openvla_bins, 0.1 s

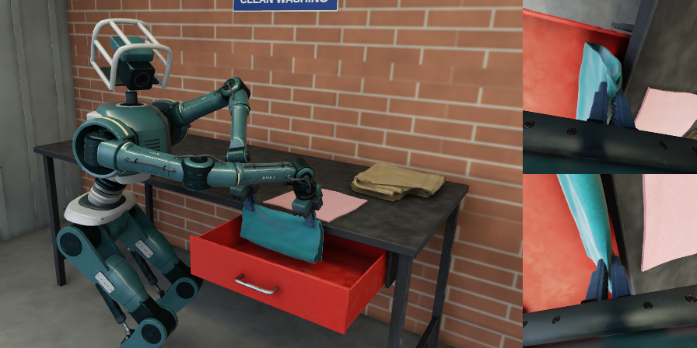R 159 155 1467, 20 78 59, 52 -59 61, 7. L -32 112 1590, 20 79 58, 53 -59 61, 8. Base. Camera 1377, 3 -96 -29

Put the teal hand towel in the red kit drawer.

128 128 128 128 128 128 15 128 128 128 128 128 128 15 128 128 128
